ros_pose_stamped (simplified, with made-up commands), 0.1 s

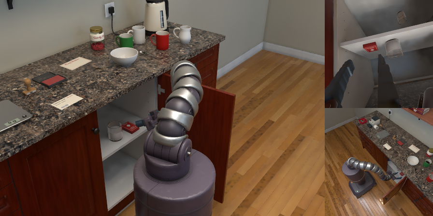R 569 -431 625, 84 2 -54, 1 100 5, 88. Camera -588 795 1741, 54 -67 -52, -78 -63 0
pose: {position: {x: 0.5688, y: -0.4312, z: 0.6246}, orientation: {x: 0.019, y: 0.877, z: 0.020, w: 0.479}}
gripper: {position: 0.0877}

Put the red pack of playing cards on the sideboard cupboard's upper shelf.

pose: {position: {x: 0.5332, y: -0.4285, z: 0.6507}, orientation: {x: 0.014, y: 0.878, z: 0.030, w: 0.478}}
